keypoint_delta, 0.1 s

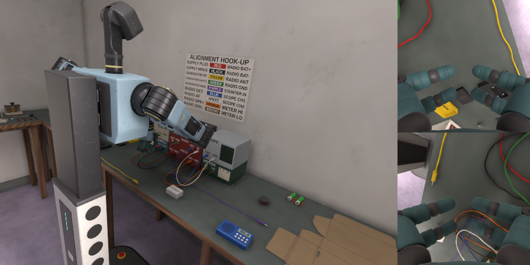R -220 491 1018, 0 100 0, 26 0 97, 19, tips 19 -17 109, 19 17 109, -19 18 109, -19 -18 109. L -447 503 1235, 0 100 2, -95 0 -31, 19, tips 19 18 109, 19 -17 109, -19 -18 109, -19 17 109. Base. Camera 1403, 3 32 95, 100 -10 0

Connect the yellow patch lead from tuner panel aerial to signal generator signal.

R480514479492501498506501503t500500500i500500500m500500500r500500500 L458510487506499491492500502t500500500i500500500m500499500r500500500 B500500500
